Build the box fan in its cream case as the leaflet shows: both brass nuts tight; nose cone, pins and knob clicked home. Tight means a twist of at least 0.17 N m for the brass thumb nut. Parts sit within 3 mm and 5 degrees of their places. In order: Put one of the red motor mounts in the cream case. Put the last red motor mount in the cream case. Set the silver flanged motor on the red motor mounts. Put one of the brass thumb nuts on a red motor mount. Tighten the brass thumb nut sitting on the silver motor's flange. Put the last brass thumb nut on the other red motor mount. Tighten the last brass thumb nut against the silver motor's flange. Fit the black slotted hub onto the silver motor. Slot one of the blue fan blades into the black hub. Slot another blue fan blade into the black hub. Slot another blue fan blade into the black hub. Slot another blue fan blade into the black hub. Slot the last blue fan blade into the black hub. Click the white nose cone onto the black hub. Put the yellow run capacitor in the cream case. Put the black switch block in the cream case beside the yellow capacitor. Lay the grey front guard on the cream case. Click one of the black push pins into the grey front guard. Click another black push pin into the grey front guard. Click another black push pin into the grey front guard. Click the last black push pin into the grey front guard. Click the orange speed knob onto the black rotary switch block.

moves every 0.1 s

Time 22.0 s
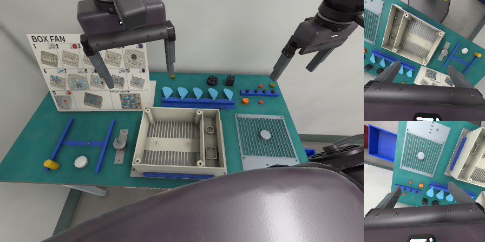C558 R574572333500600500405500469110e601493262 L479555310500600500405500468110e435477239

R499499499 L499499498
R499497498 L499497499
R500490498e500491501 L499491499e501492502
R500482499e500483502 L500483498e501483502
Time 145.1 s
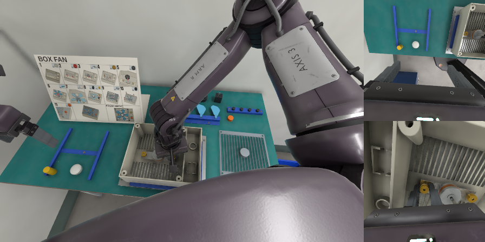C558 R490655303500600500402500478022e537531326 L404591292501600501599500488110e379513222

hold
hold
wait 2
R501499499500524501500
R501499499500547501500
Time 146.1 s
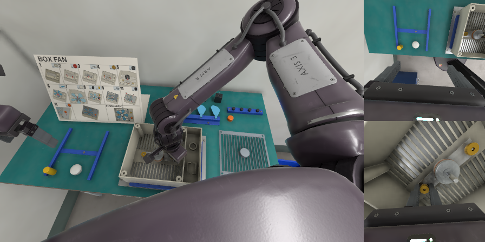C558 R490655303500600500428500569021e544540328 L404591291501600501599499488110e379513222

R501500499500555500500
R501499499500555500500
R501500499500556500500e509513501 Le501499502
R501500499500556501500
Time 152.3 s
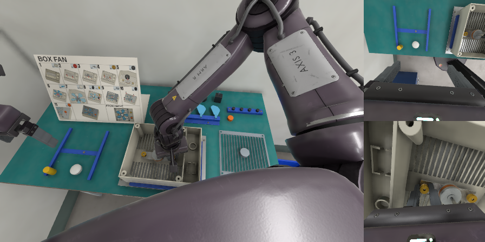C558 R490655303500600500403500478019e539534327 L404590292501600501599500488110e379513222

hold
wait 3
R501499500500523500500
R501499500500547500500
R501499500500555500500
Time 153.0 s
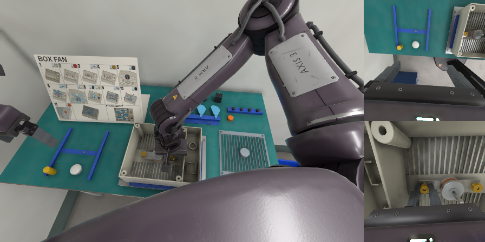C558 R490655303500600500401500513019e542537327 L404590292501600501599499488110e379513222

R501499499500555500500
R501499499500555500500
R501499499500556500500
R501499499500556500500e508513501
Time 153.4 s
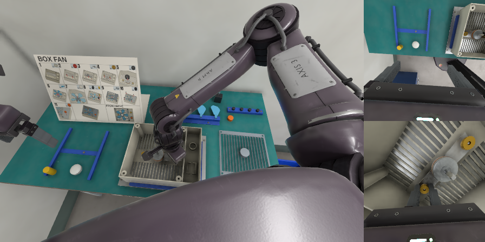C558 R490655303500600500445500584019e547545329 L404590292501600501599500488110e379513222

R501499499500552500500
R501499499500539500500
R501499499500526500500
R501499499500520500500
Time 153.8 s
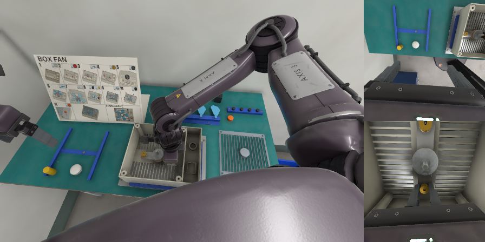C558 R490655303500600500503500600019e549549329 L404590292501600501599500488110e379513222

R501499499500518500500
R501499499500518500500
R501499499500521500500
R501499499500534500500
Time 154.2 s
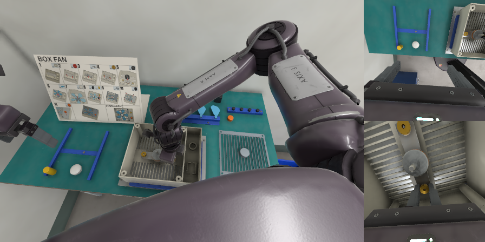C558 R490655303500600500533500594019e550552329 L404590292501600501599500488110e379513222

R501499499500548500500e505509500
R501499499500554500500
R501499499500555500500
R501499499500555500500
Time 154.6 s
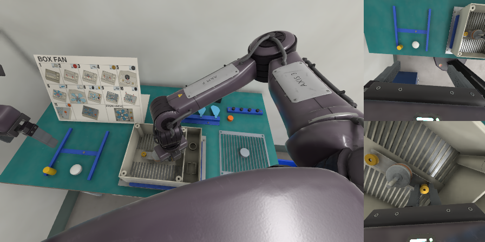C558 R490655303500600500590500543019e553557328 L404590292501600501599500488110e379513222

R501499499500555500500e502503500
R501499499500556500500e500497501
R501499499500556501500
R501499499500555501500e501499500
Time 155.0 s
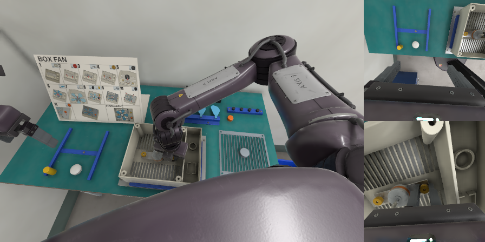C558 R490655303500600500592500460019e554559328 L404591292501600501599499488110e379513222

R501499499500555500500e499496501
R501499499500556500500e500497501
R501499499500556500500e499500500
R500499499500555500500e501503500
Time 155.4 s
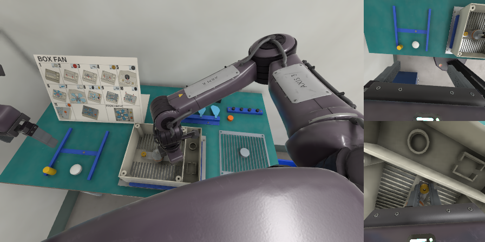C558 R490655303500600500540500408019e553558328 L404590292501600501599500488110e379513222

R500499499500555500500e499500500
R501499499500555500500e500500500
R501499499500556500500
R501499499500554500500
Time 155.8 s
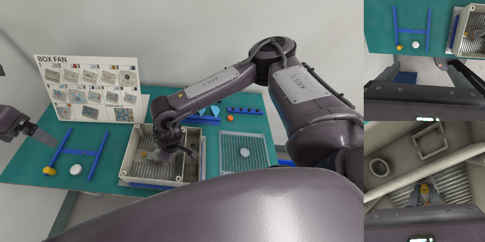C558 R490655303500600500448500415019e554560328 L404590292501600501599500488110e379513222

R501499500500548501510e504509498
R501499500500531501509
R501499500500513500500
R501499500500504500500
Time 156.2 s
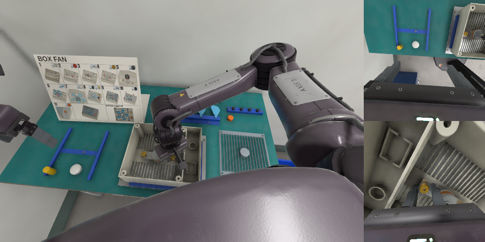C558 R490655303500600500414500448029e555562328 L404590292501600501599500488110e379513222

R501500499
hold
hold
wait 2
R501499499500477500500
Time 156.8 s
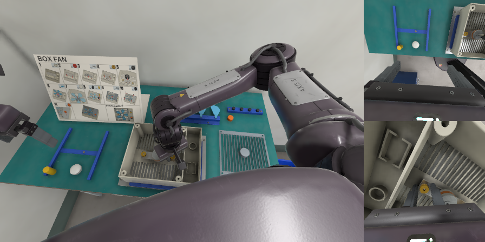C558 R490655303500600500414500450028e555562328 L404590292501600501599500488110e379513222

R501499499500453500500e497490502
R501500500500446500500
R501500500500446500500e495488502
R501499499500446500500
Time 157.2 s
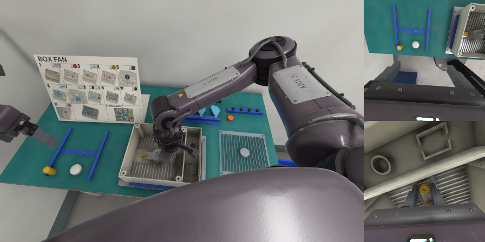C558 R490655303500600500473500404028e553558328 L404590292501600501599500488110e379513222

R501499499500445500500e494485502
R501499499500445501500
R501499499500446501500
R501500500501446500500
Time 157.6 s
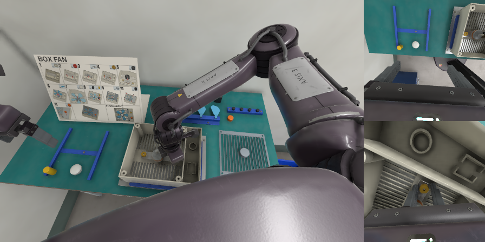C558 R490655303500600500554500416028e551552329 L404590292501600501599500488110e379513222

R501500500501445500500e491486501
R501499500500445500500
R501499499500446500500e491485499
R501499499500446500500
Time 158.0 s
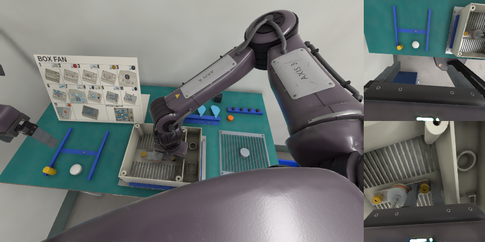C558 R490654303500600500599500484028e547545329 L404590292501600501599500488110e379513222

R502499499500446500500
R501499499500446500500e490484498
R501500500500445501500
R501500500500445501500e496492499
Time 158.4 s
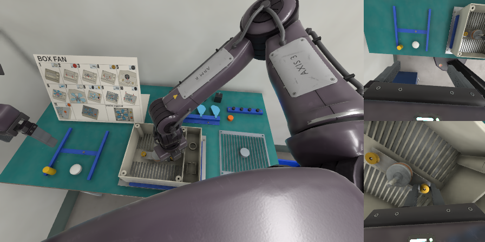C558 R490655303500600500578500563028e543539328 L404590292501600501599500488110e379513222

R501500499500446500500e496496499
R501499500500446500500e497499499
R502499500500446500500e500499500
R502499499500445500500e503503501
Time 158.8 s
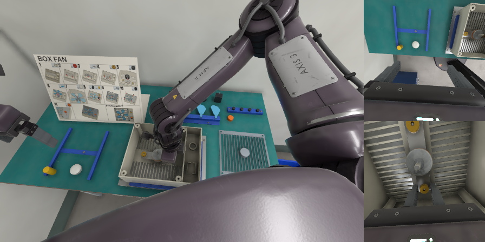C558 R490655303500600500506500600028e542538327 L404590292501600501599500488110e379513222

R501500499500445500500
R501500499500448500500e502502501
R501499500500453501472
R501500500500469501500
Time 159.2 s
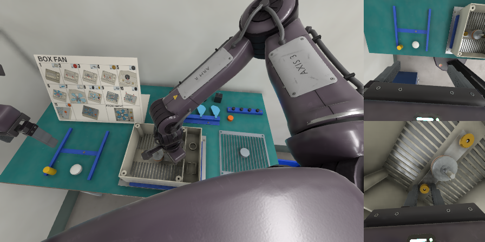C558 R490655303500600500433500574028e542538328 L404590292501600501599500488110e379513222

R501499499500487500500
R501499499500496500500
hold
hold
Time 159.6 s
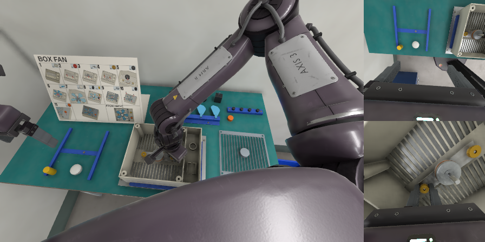C558 R490655303500600500424500565021e542537327 L404591292501600501599500488110e379513222

hold
hold
R501500499500522500500
R501500499500543500500
R501500499500549500500
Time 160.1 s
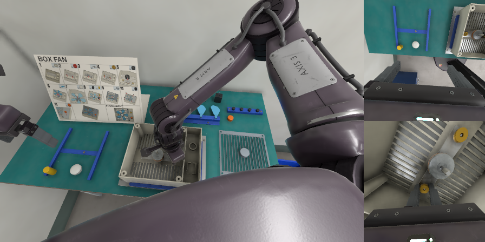C558 R490655303500600500458500591021e544540328 L404590292501600501599500488110e379513222

R501499500500549500500
R501499500500549500500
R501499499500549500500
R501499499500549500500
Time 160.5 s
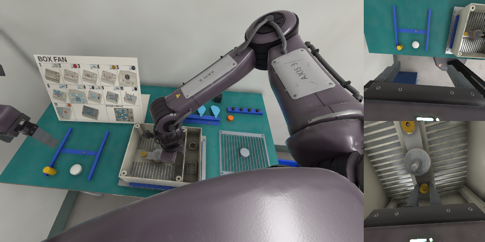C558 R490655303500600500531500595021e548547329 L404590292501600501599500488110e379513222

R501499499500549500500
R501499499500549500500e504509500
R501499499500548500500
R501499499500541500500
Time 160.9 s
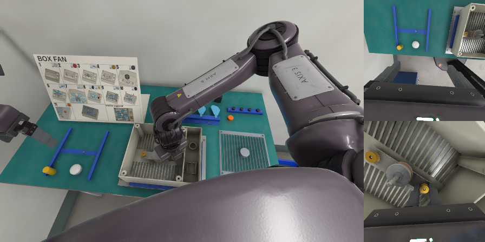C558 R490655303500600500587500549021e550551329 L404590292501600501599500488110e379513222

R501499499500534500500
R501499499500530500500
R501499499500530500500
R501499499500530500500
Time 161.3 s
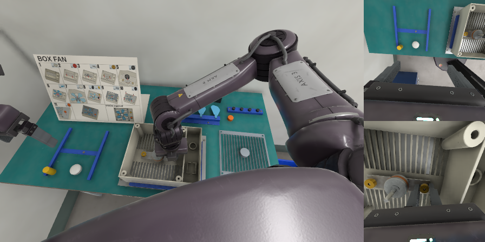C558 R490655303500600500600500504021e552555328 L404590292501600501599500488110e379513222

R501499499500530500500
R501499499500530500500
R501499499500530500500e501505499
R501499500500530500500e501501500
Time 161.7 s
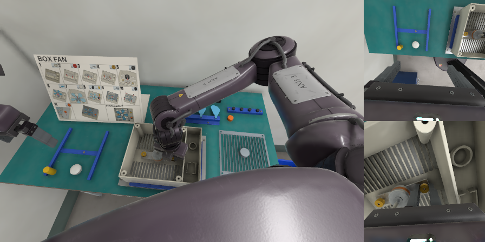C558 R490655303500600500594500465020e553559328 L404590292501600501599500488110e379513222

R501499500500530500500e498494501
R501499499500531500500
R501499499500531500500e501501500
R501499499500531500500
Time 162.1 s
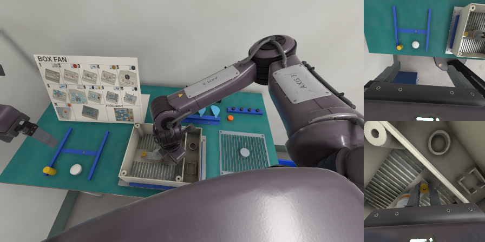C558 R490655303500600500564500423019e553558328 L404590292501600501599500488110e379513222

R501499500500531500500e499499500
R501499499500531500500e498495501
R501499499500532500500
R502500500500532500500
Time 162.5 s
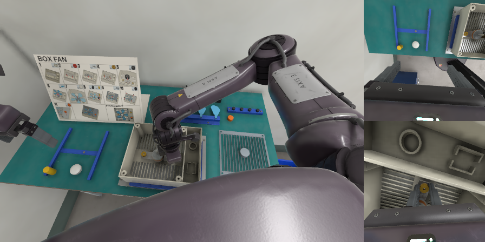C558 R490655303500600500522500403021e553558328 L404590292501600501599499488110e379513222

R502500500500529500500e504504500
R501500499500518500500
hold
hold
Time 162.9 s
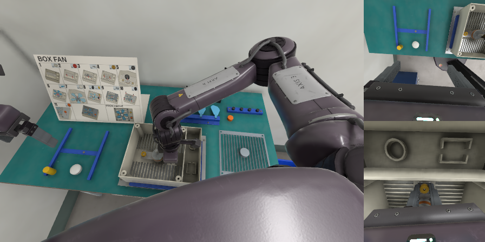C558 R490655303500600500501500400021e553559328 L404590292501600501599500488110e379513222

R501500499500510501500e499492501
R501500499500520501500
R501500499500523500500e499500500
R501499499500522500500
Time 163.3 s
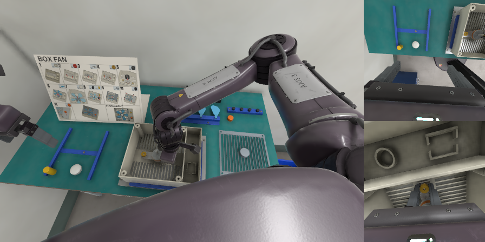C558 R490655303500600500474500404020e553557328 L404590292501600501599500488110e379513222

R502499499500523500500
R502499500500523500500
R501499500500514500500
hold
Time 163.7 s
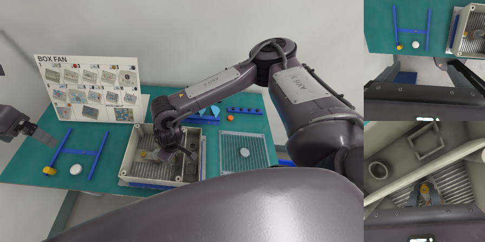C558 R490655303500600500452500412021e554559328 L404590292501600501599500488110e379513222

R501500500500502500500
hold
R501500500500501500510
hold
hold
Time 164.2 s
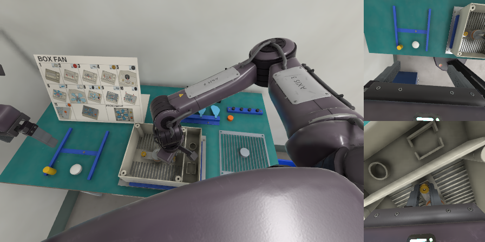C558 R490655303500600500451500413021e554560328 L404590292501600501599500488110e379513222

hold
R501497499500499500500e499495501
R501487499500493500500e497479503
R501474499500486501500e498471502
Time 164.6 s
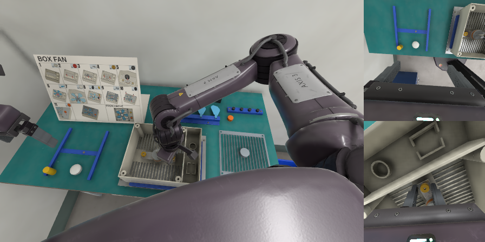C558 R490653303500600500455500411031e553556328 L404590292501600501599500488110e379513222

R501461500500480500500e500461501 Le501499503
R503454502500476500503e504454499
R509459515500482500500e513455495
R515470530500493500508e523465493
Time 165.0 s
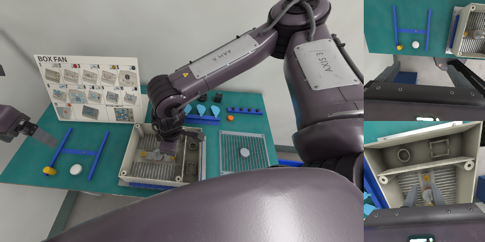C558 R492635306500600500483500401034e556537328 L404590292501600501599499488110e379513222

R519484541500504500500e528482494
R521495546500512500505e526495495
R522500548500516500500
R522500548500516500505
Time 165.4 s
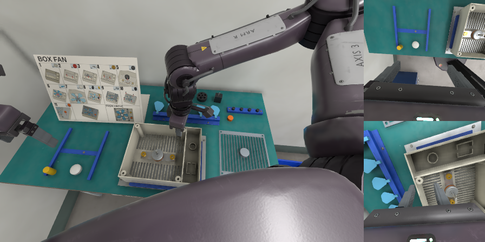C558 R500631326499600500469500405044e568532325 L404590292500600501599500488110e379513222

R522499547500516500500
R522499547500516500505
R522500547500515499500
R522500547501515499506
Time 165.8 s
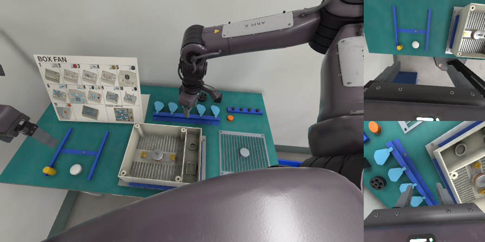C558 R509631348500600499448499415054e574534324 L404590292500600501599500488110e379513222

R522499547501516500500e498501501
R522499547501516500504e494501502
R521500547501515500500e489504504
R521503546500515500505e484508506
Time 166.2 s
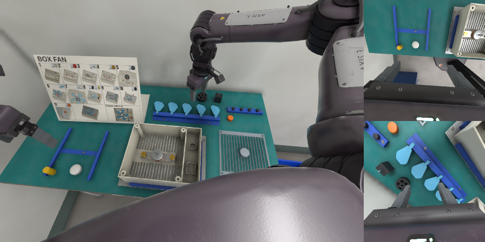C558 R519631369500600500429500430064e573535324 L404590291500600501599500488110e379513222

R519510543500514500500e480512507
R517519538501513500500e476518508
R513529528501510500500e477522507
R509535518501506500500
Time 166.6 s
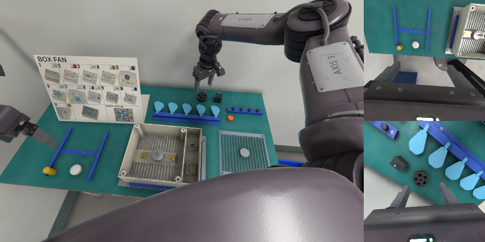C558 R526639386500600499416499445069e564542327 L404590291500600501599500488110e379513221

R505532509501503500500
R502523503
R501514499
R500508498
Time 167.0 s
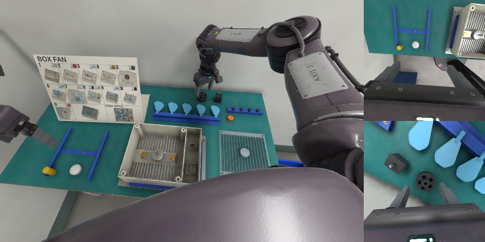C558 R528650389500600500415500447069e560549328 L404590291500600501599500488110e379513221

hold
hold
R501499499
hold
R501501499
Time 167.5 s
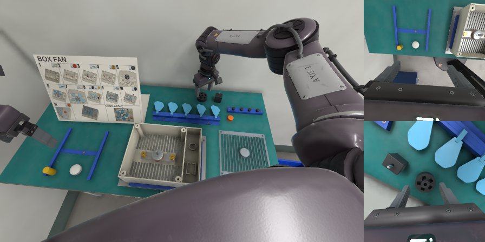C558 R528651389500600500415500447069e560550328 L404590291501600501599500488110e379513221

R500509498
R499517498
R500519498
R500516499
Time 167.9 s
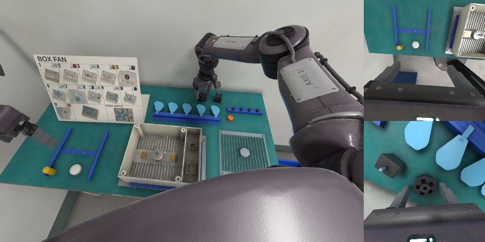C558 R527658389500600500415500447069e558554328 L404590291500600501599500488110e379513221

R500510499
R501504498
R501501498
hold
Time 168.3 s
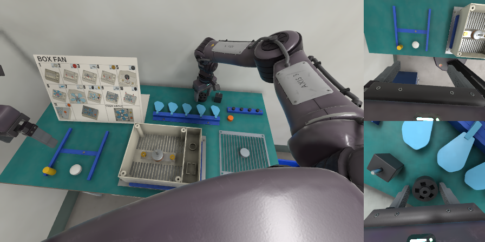C558 R527661389500600500415500447069e556556328 L404590291500600501599500488110e379513221

hold
R500499498500500500472
hold
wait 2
R501499499
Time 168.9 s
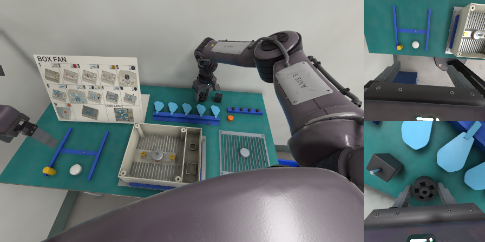C558 R527661389500600500415500447055e556556328 L404590291500600501599500488110e379513221

hold
hold
hold
R501497498
R501487498
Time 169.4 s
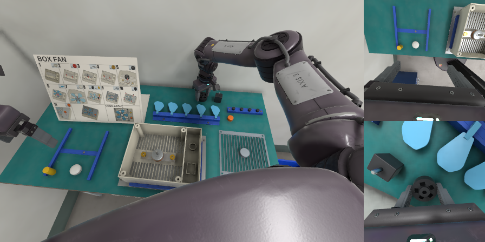C558 R527660389500600500415500447054e557556328 L404590291500600501599500488110e379513221

R501474498
R500461497
R498452495500499500500e509471500
R494452487500497500500e511469497
